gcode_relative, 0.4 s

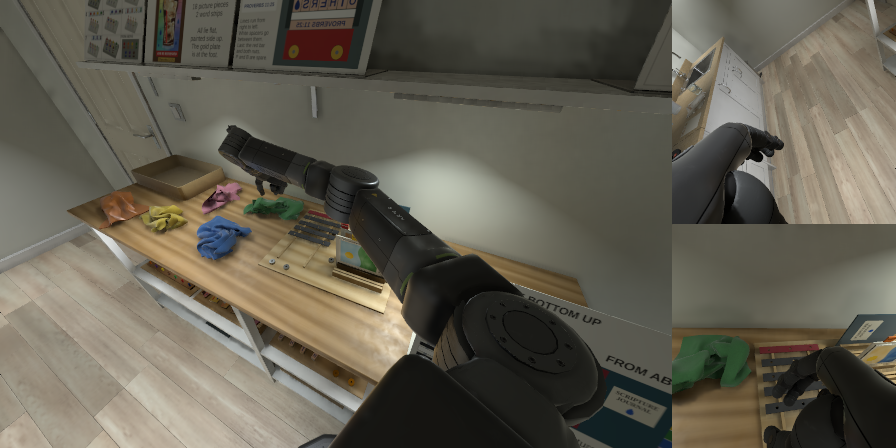R 682 -341 239, 40 9 -91, -12 -98 -14, 28, tips 15 25 124, 24 68 126, 6 68 126, -10 41 66, -22 39 59. L 278 382 342, 0 0 -100, -87 -50 0, 96, tips 15 12 123, 21 -106 124, 4 -106 125, -13 -107 122, -28 -104 102. Base. Head -43 39. Camera 55 -57 620, 57 -54 -62, -68 -73 0

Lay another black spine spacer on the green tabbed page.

T1 G91 G1 X-26.8 Y-33.1 Z-61.3 A-3.8 B8.3 C11.5 S27.4
T2 G91 G1 X-0.1 Y-0.4 Z0.2
